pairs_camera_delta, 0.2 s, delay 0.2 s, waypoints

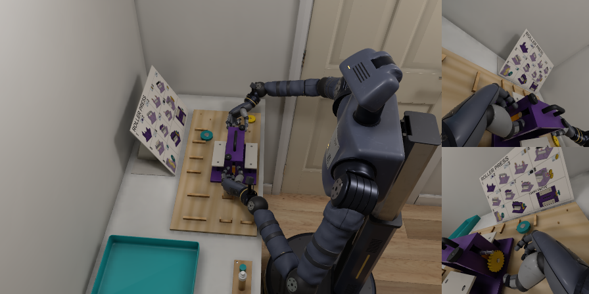R 73 -79 1820, -1 95 -30, -98 5 19, 36, tips 15 12 124, 15 81 126, 7 43 72, -10 40 64, -22 40 57. L 49 87 1601, 12 -60 79, 98 -5 -18, 14, tips 15 -27 125, 15 -67 126, 6 -44 74, -10 -40 66, -21 -39 59. Base. Camera 2147, 0 -68 -73

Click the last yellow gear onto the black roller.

R: position x=+20 y=-39 z=+21 rotation rx=+30.2 ry=-1.3 rz=-3.2 grip=+3 thumb thumb_x=+0 thumb_y=-2 thumb_z=+0 index index_x=+0 index_y=+2 index_z=+0 middle middle_x=+0 middle_y=+0 middle_z=+1 ring ring_x=+0 ring_y=+0 ring_z=+2 little little_x=+0 little_y=-1 little_z=+2 | L: position x=+0 y=+0 z=+0 grip=+1 thumb thumb_x=+0 thumb_y=+1 thumb_z=+0 index index_x=+0 index_y=+0 index_z=+0 middle middle_x=+0 middle_y=+0 middle_z=-1 ring ring_x=+0 ring_y=+0 ring_z=+0 little little_x=+0 little_y=+0 little_z=+0 | base forward=+0 left=+0 turn_left=+0.0
